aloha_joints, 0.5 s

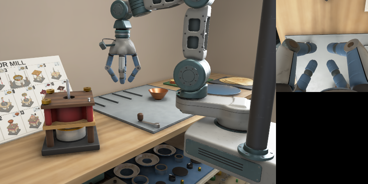R joints -20 1 -10 116 -1 74 67, 477 154 192, 0 0 -100, 69 -72 0, 38, tips 0 -29 158, 28 0 158, 0 29 157, -28 0 157. Torso joints 583. Base. Camera -265 817 397, 68 -69 -26, -71 -70 0
[-0.357, 0.010, -0.167, 2.020, -0.010, 1.283, 1.165, 0.24, 0.000, -0.029, 0.158, 0.028, 0.000, 0.158, 0.000, 0.029, 0.157, -0.028, 0.000, 0.157, 0.583, 0.000, 0.000, 0.000]

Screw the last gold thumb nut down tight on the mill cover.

[-0.139, 0.111, -0.297, 2.226, -0.013, 1.212, 1.052, 0.24, 0.000, -0.029, 0.158, 0.028, 0.000, 0.158, 0.000, 0.028, 0.157, -0.028, 0.000, 0.157, 0.583, 0.000, 0.000, 0.000]
